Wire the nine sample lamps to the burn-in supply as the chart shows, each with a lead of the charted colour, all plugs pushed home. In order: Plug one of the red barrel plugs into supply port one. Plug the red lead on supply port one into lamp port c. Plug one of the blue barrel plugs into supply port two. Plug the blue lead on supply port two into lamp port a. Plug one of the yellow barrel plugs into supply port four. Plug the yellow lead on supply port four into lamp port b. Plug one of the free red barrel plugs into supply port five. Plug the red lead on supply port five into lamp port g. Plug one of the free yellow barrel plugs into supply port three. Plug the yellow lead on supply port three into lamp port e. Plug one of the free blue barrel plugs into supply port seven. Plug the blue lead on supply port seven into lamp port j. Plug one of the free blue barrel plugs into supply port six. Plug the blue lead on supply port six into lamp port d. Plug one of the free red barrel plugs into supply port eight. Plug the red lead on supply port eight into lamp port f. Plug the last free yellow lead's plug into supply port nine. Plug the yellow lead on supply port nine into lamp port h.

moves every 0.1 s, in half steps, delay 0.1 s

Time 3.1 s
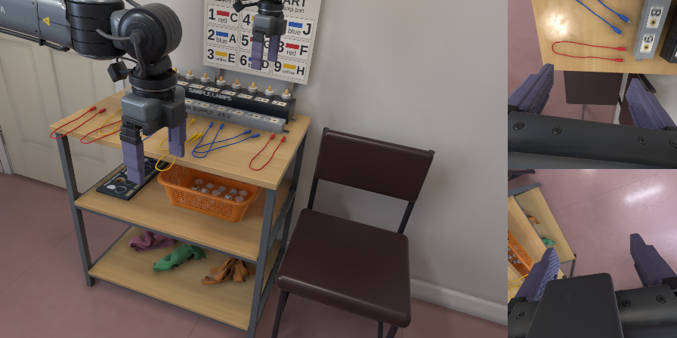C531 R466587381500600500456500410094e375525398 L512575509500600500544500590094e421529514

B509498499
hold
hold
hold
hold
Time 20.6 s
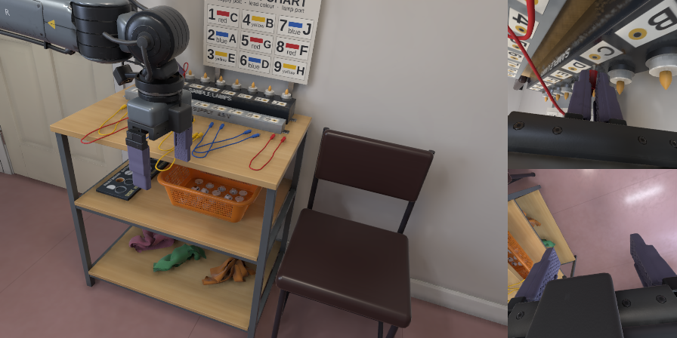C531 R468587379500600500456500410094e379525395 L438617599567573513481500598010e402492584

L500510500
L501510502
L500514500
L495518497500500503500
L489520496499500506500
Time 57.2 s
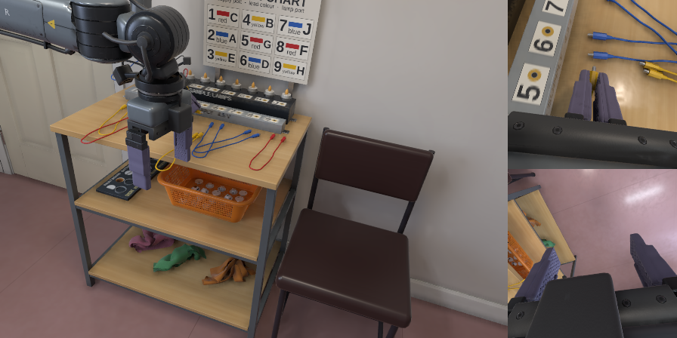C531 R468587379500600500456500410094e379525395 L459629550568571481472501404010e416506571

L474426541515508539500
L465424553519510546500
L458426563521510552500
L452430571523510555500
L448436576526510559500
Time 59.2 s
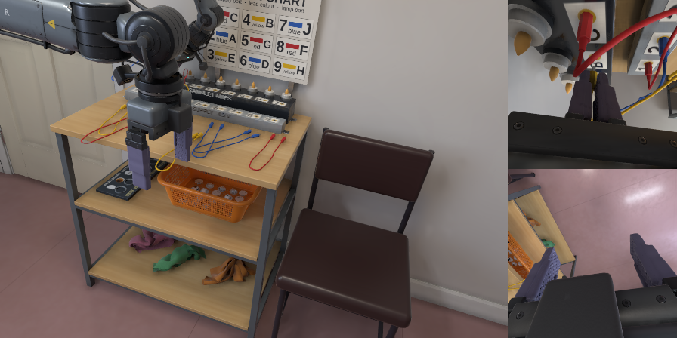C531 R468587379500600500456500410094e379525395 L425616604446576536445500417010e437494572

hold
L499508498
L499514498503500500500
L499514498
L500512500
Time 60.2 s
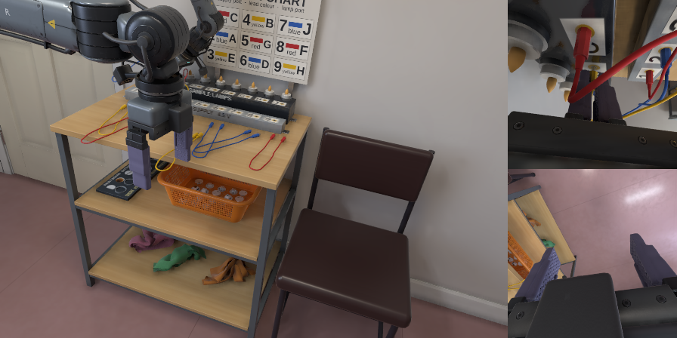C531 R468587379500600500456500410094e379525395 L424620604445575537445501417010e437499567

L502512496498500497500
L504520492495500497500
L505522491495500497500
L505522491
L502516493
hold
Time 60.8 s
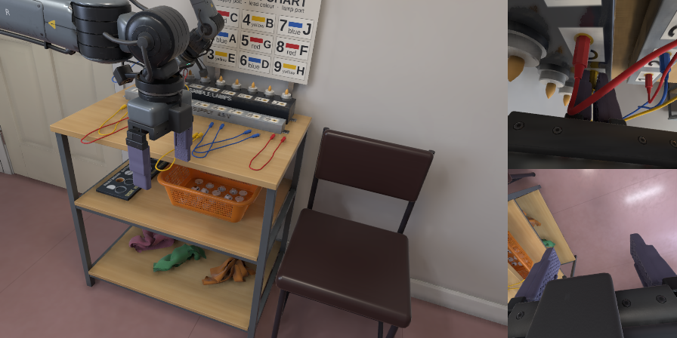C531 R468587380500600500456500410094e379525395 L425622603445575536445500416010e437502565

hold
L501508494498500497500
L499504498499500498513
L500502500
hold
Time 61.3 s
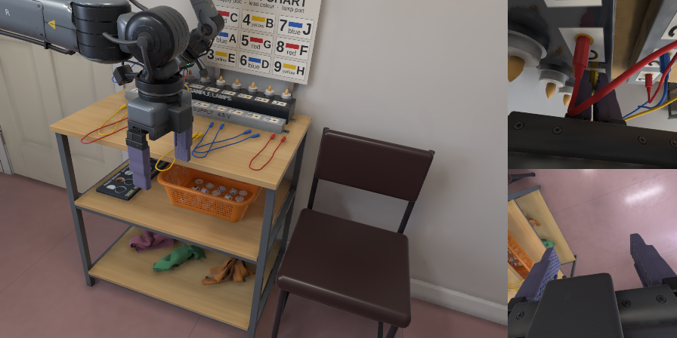C531 R468587379500600500456500410094e379525395 L425622603445575536445500416010e437502565

L500502500500500500500
hold
hold
L500498500
L502486499
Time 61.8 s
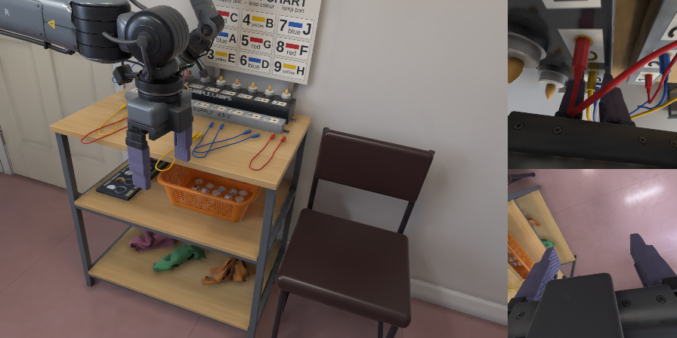C531 R468587379500600500456500410094e379525395 L425622603445575536445500416023e437502565

L505472496
L509444493499498498500
L513420484500496497500
L514408476503488490500
L510408461501480482500
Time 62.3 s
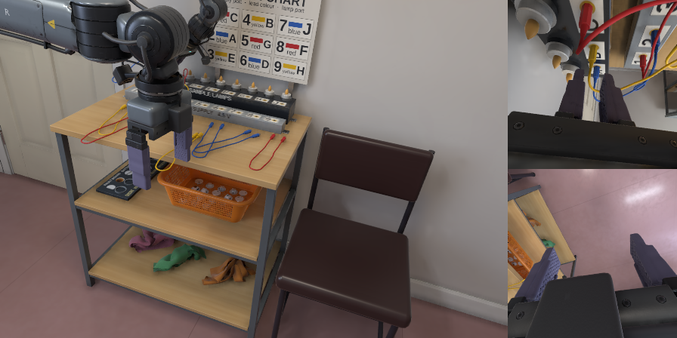C531 R468587379500600500456500410094e379525395 L427610601446576535446501416023e439488575

L505416448503472472500
L499428434507462464500
L492444419511456459500
L486460412511454453500
L478476408513454452500
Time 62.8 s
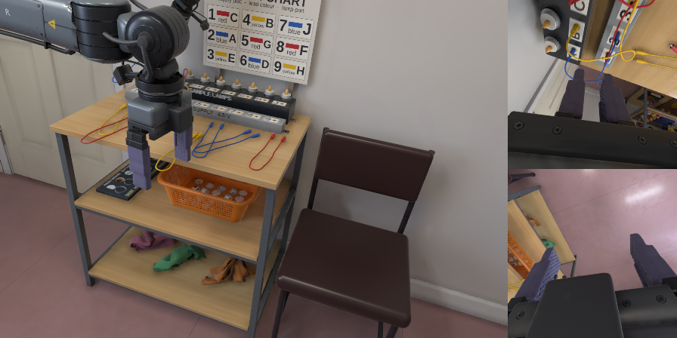C531 R468587379500600500456500410094e379525395 L428589586462589527475518405023e438457586

L474488409516454452500
L473502407519454450500
L469514410520456448500
L469524415520460448500
L469530422522462450500e476640473
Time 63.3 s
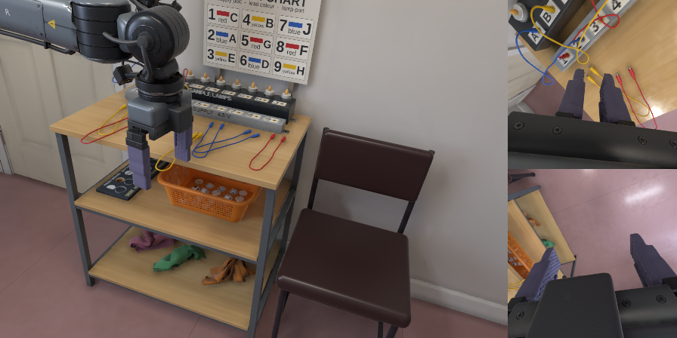C531 R468587379500600500456500410094e379525395 L419587558499594534534532411023e437460587

L473536427520468451500
L479540435518472455523
L473554443520470454500e403640444
L469570448523468449500e428636412
L476582447523472449500
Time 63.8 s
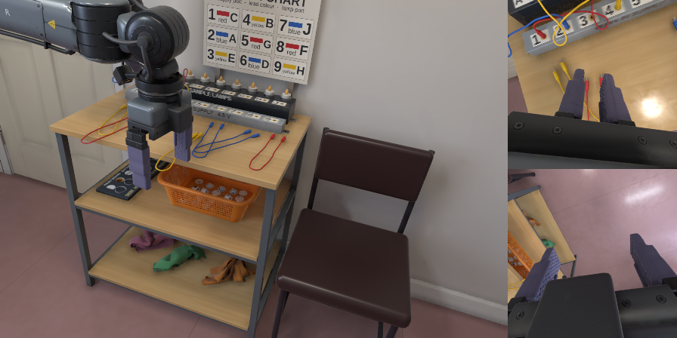C531 R468587380500600500456500410094e379525395 L412597542524582551569522431023e420499576

L479590458520476454500
L487588474514484466500
L494580487508490478500
L499560496504494489500
L500538497
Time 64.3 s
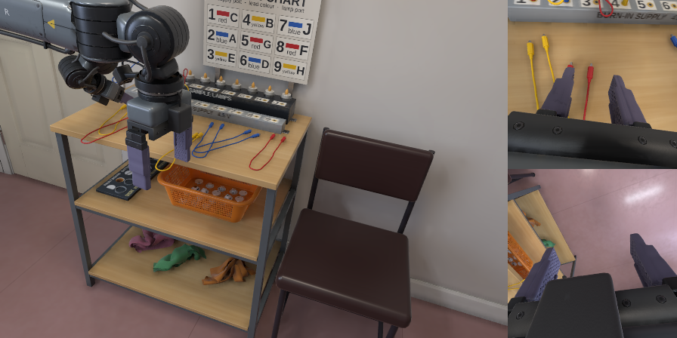C531 R468587379500600500456500410094e379525395 L407623531541560569586500449046e413524546

L500520500500500500500
hold
hold
hold
L508506514498500501477
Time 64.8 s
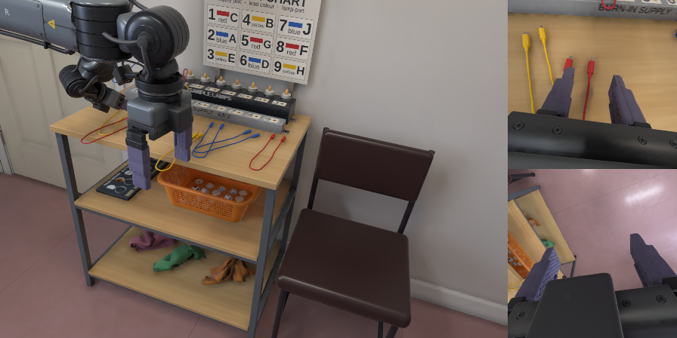C531 R468587379500600500456500410094e379525395 L407626531541559569586500449046e413526541

L517514528498502501500
L524528540498506501500
L524542540497506502500
L519544531497504502500
L513538520
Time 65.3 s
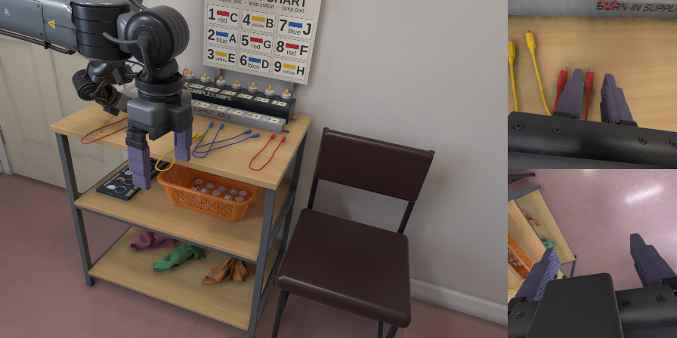C531 R468587379500600500456500410094e379525395 L412632539543561567584500446026e419526539

L506528511
L502518503
L501510502
hold
hold
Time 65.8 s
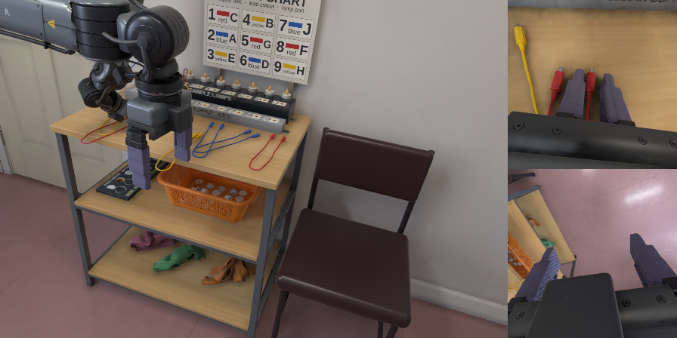C531 R468587379500600500456500410094e379525395 L414639542543561566584500445023e419527534

L500502500500500500477
hold
hold
hold
hold
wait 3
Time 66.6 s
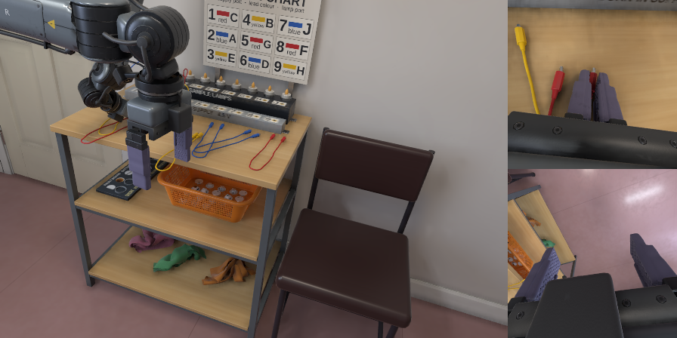C531 R468587379500600500456500410094e379525395 L414639542543561566584500445010e419527534

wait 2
L503492500496498501500
L507480502490492500500
L519464508478482495500
L530454509465470492500
L543454512457460491500
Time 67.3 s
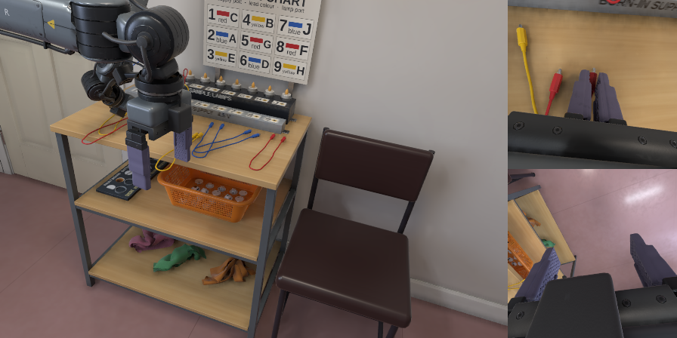C531 R468587379500600500456500410094e379525395 L416635542539567563587494452010e424523542

L549458510451454490500
L551460510451450490500
L551464513454448490500
L552468515456446489500
L552470515457446488500e515418557
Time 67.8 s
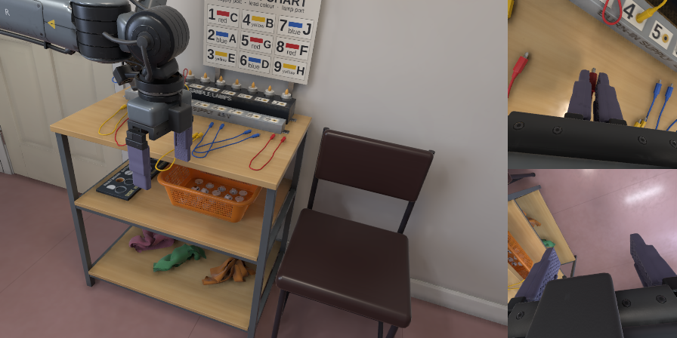C531 R468587379500600500456500410094e379525395 L429623545523587543597475501010e438500566

L555470518459444487500
L555472518462442487500
L550474522465442484500
L550474524466442483500
L548476526470442481500
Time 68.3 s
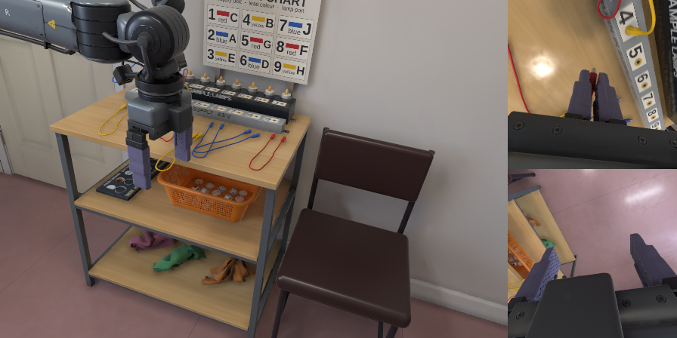C531 R468587379500600500456500410094e379525395 L443615550518597518576475560010e439481579

L547480527473440478500
L541484529475440474500
L538486532476442470500
L533492532478444466500
L530500535482446464500
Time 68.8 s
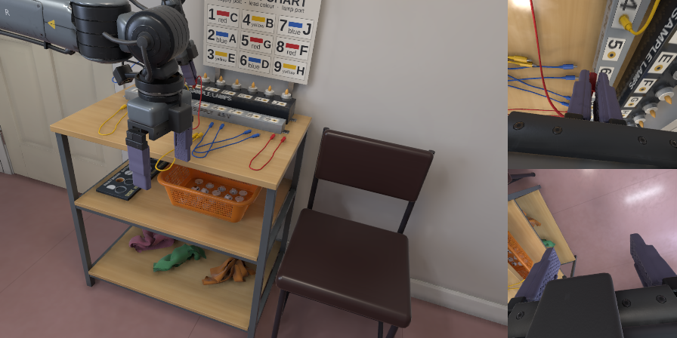C531 R468587379500600500456500410094e379525395 L456610558533594506525485596010e437473584

L523518535483450460500
L517536535486456460500
L509554524492472473500e476580470
L506562513499488488500e484570467
L505550503e489548473
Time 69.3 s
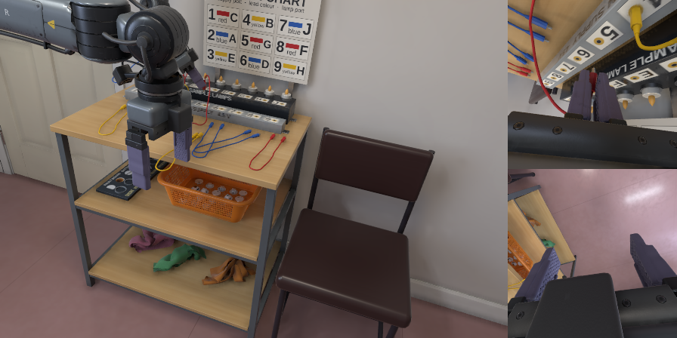C531 R468587379500600500456500410094e379525395 L462616567558580512481500598010e431487580

L498532501
L498514501500500500500
L498504501
hold
hold
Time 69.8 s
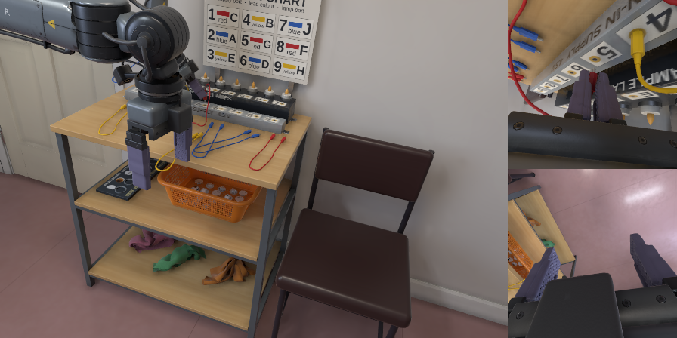C531 R468587379500600500456500410094e379525395 L463624567560579513479500598010e429495576

hold
hold
hold
hold
L500508500499500498500
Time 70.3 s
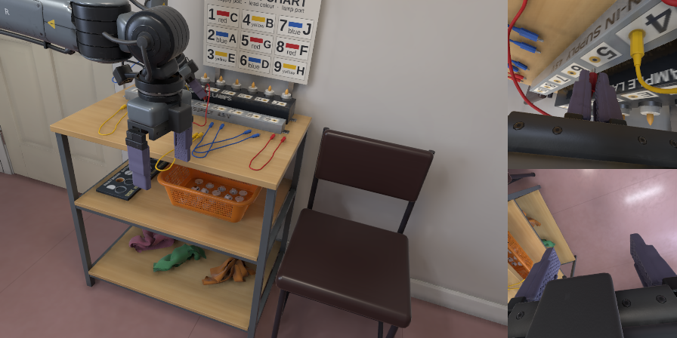C531 R468587379500600500456500410094e379525395 L462624567560579513479500598010e429495576

L500514500498500497500
L500514500
L501510502
L502510499
L499514498
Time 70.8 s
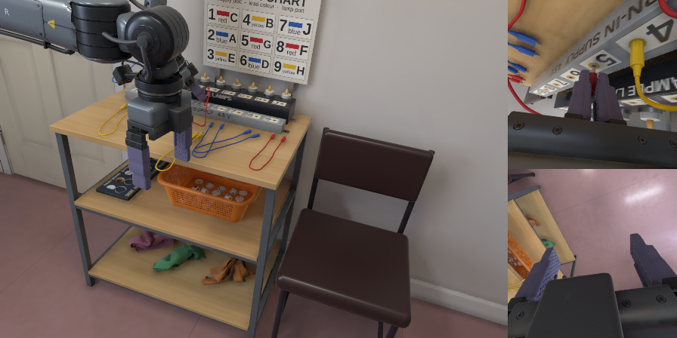C531 R468587379500600500456500410094e379525395 L463627567561578512479502598010e427498574

L496516498500500503500
L493518498
L490518497499502506500
L490520497
hold
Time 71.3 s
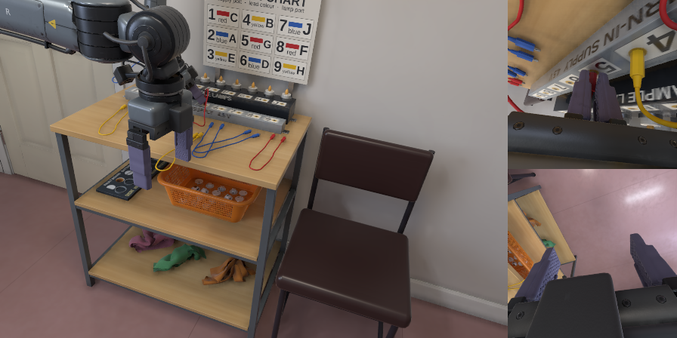C531 R468587379500600500456500410094e379525395 L463630567561579511480502598010e426500573

hold
hold
hold
hold
L496508498500500503500
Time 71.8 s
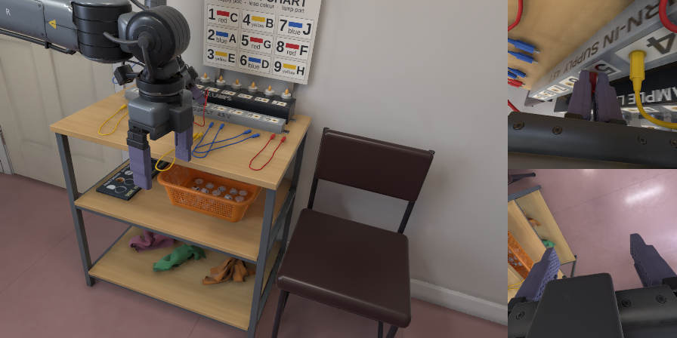C531 R468587379500600500456500410094e379525395 L463630567561579511480502598010e426501573

L500502500498500501513
hold
hold
hold
hold
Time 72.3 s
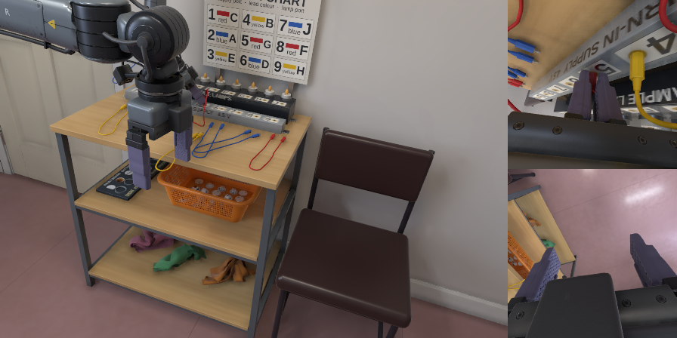C531 R468587379500600500456500410094e379525395 L463630567561579511480502598010e426500573

hold
L501496502
L497482500
L490464497
L479436496500500503500
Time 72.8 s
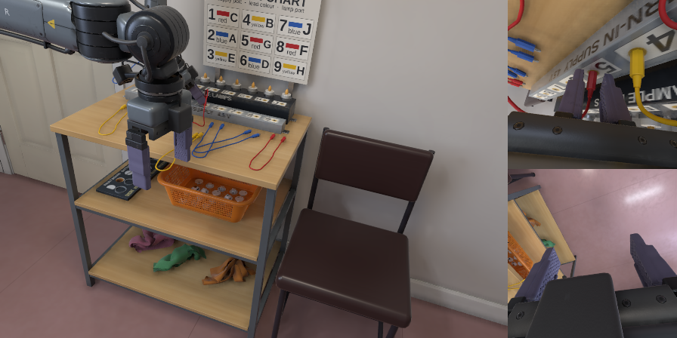C531 R468587379500600500456500410094e379525395 L462628567561579511480502598023e426499574

L468410495500500510500
L454402493499502521500
L443406489496506534500
L428420483494508548500
L418434480493508556500
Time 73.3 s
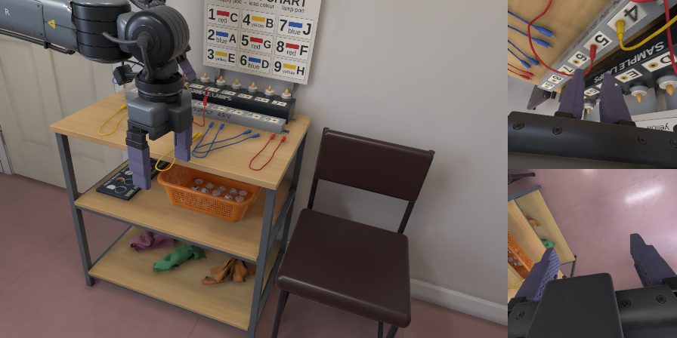C531 R468587379500600500456500410094e379525395 L451605565547588509481500598023e433473585

L413452480491508563500
L408468481492508567500
L408484481493508569500
L408496481494508571522
L414512484493508572500
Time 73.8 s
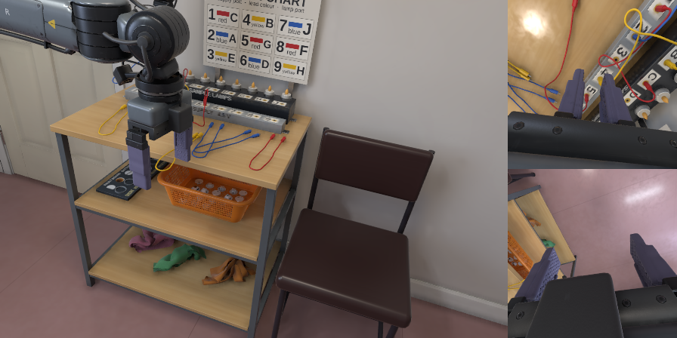C531 R468587379500600500456500410094e379525395 L428594560491600502490497599023e437454587

L422528485492508570500
L432548485494508566500e518628455
L446562486496508559500
L469564489498506542500
L482560494498502527500
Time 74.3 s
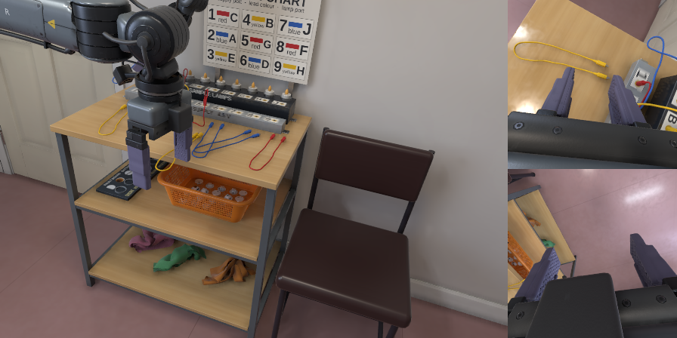C531 R468587379500600500456500410094e379525395 L408603557435576500500499600045e440480578

L493548498498502514500
L499532498
L502516499
hold
hold
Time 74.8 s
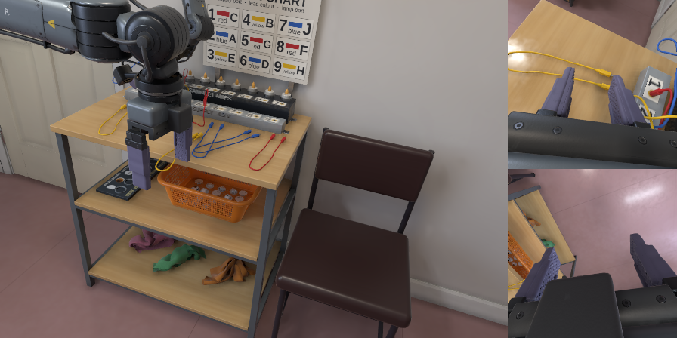C531 R468587379500600500456500410094e379525395 L405614556426567501501500600045e441496567

hold
B504500500
B516500500
B532501500
L509500495500500500500 B543501499
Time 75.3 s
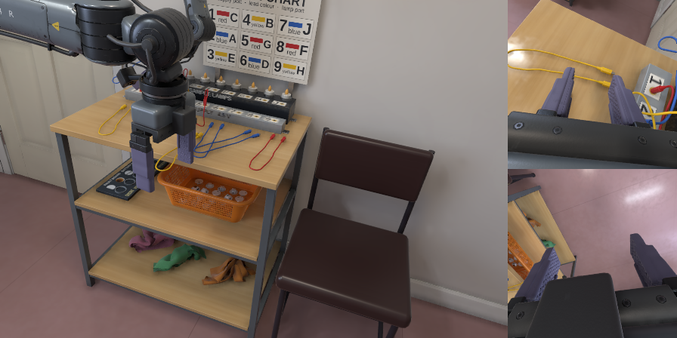C531 R471587378500600500456500410094e381525394 L408614554426567501501500600045e443496566

B544501499
B537501500
B522501500
hold
hold
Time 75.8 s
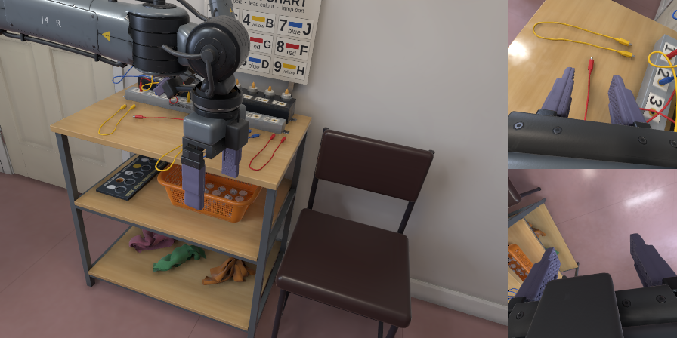C531 R490586369500600500455500410094e400525386 L427614545426567501501500600045e462496557

hold
hold
hold
hold
hold
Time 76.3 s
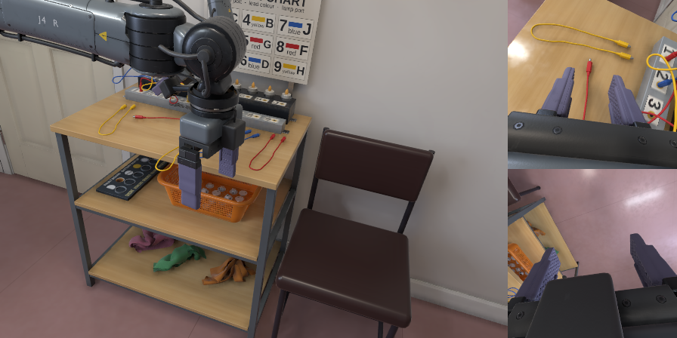C531 R488587370500600500455500410094e399525386 L426614546426567501501500600045e462496557

hold
L484510500500498500478
L469524499500496497500
L456542499499492496500
L452558500501488494500
L455566497501488494500
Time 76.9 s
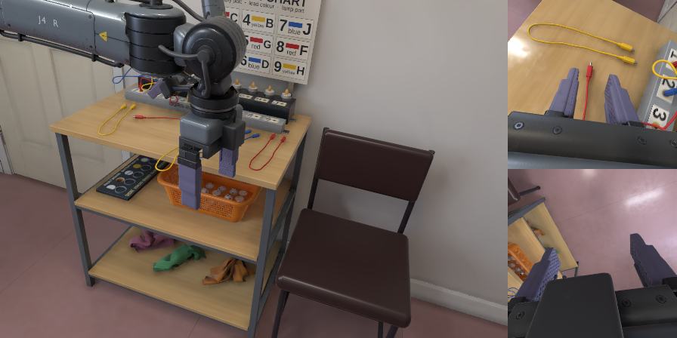C531 R488587370500600500455500410094e399525386 L422618546426568499499500600036e458500557

L462568497499492496500
L475562497500496497500
L483550498
L492534499
L497522500
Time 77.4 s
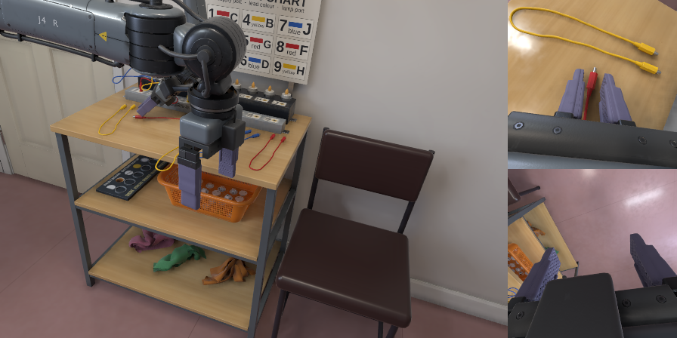C531 R488587369500600500455500410094e399525386 L411637546429570494491500600023e450513547

hold
hold
hold
L500500500500500500477
hold
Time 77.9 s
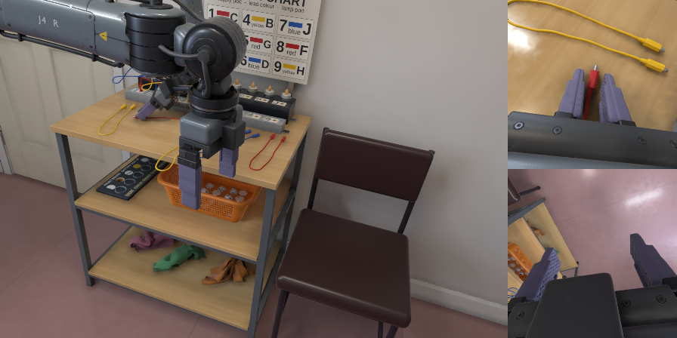C531 R488587370500600500455500410094e399525386 L410639546429570494491500600023e449516543

L500500500
hold
hold
hold
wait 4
L500490500
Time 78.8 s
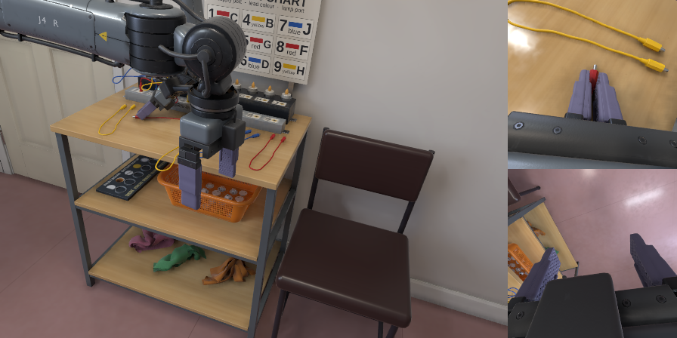C531 R488587370500600500455500410094e399525386 L410639546429570494491500600010e449516543

L500476500
L500452503502498499500
L502430503502498496500
L508412507504496492500e518406588
L513402507507492489500e519392582
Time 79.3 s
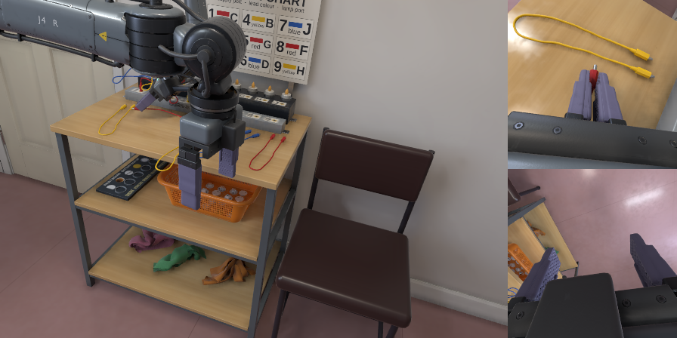C531 R488587370500600500455500410094e399525386 L411629546430572495491499600010e451505556

L528396513511490481500
L546398520516488472500
L566410529518486465500
L583426534519486460500
L595444537521488455500
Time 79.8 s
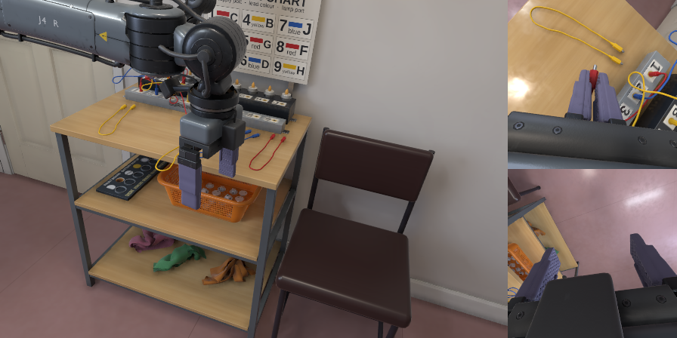C531 R488587370500600500455500410094e399525386 L422602551449586499480489597010e456471575

L601460540523490454500
L605476539521492453500
L605488539520494451500
L606496541517496451500
L608504540516498449500
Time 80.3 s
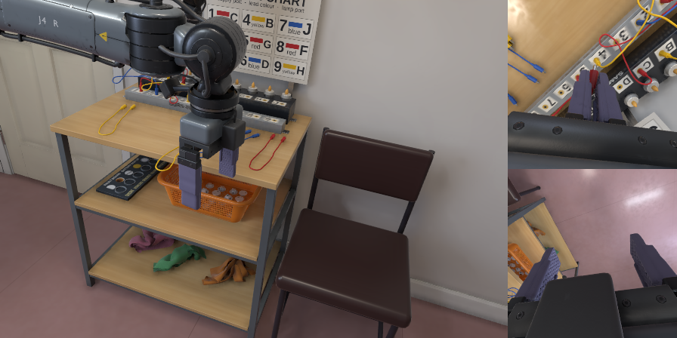C531 R488587370500600500455500410094e399525386 L450592562491599515465483592010e458451577

L608514540516498449500
L605522537515498448500
L604530535513500449500
L601538535513500449500
L597550533510500451500
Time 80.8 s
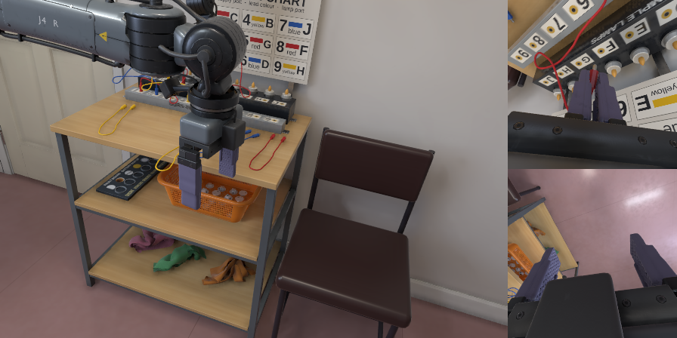C531 R488587370500600500455500410094e399525386 L481596572537589527456491589010e457459577

L585562527508502458500
L562566517505502473500
L537566509503502488500e488582466
L517550505
L504534499
